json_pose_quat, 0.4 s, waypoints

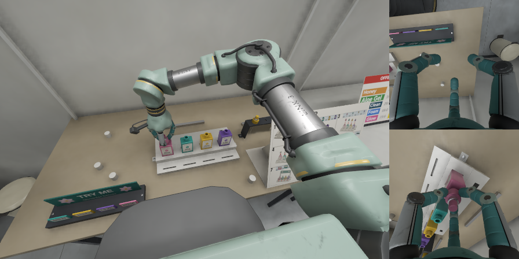R 470 36 956, 0 0 -100, 100 -5 0, 24, tips 0 -21 146, 17 9 146, -18 10 146. L 334 461 1099, -1 0 -100, -42 91 0, 58, tips 0 37 147, 32 -18 146, -33 -18 147. Base. Head -12 48. Camera 102 -13 1400, 66 -14 -74, -21 -98 0
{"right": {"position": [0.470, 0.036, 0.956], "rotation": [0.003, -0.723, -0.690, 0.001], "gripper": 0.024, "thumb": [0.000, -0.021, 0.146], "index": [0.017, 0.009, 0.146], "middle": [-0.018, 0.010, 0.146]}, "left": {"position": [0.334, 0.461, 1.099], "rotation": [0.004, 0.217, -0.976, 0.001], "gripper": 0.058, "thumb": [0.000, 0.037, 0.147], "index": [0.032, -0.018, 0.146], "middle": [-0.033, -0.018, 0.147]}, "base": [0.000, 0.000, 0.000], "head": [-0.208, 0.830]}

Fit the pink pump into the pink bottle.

{"right": {"position": [0.471, 0.034, 0.953], "rotation": [0.004, -0.935, -0.356, -0.001], "gripper": 0.009, "thumb": [-0.001, -0.007, 0.140], "index": [0.002, 0.000, 0.139], "middle": [-0.002, 0.000, 0.138]}, "left": {"position": [0.335, 0.461, 1.099], "thumb": [0.000, 0.037, 0.146], "index": [0.033, -0.017, 0.147], "middle": [-0.033, -0.018, 0.146]}}
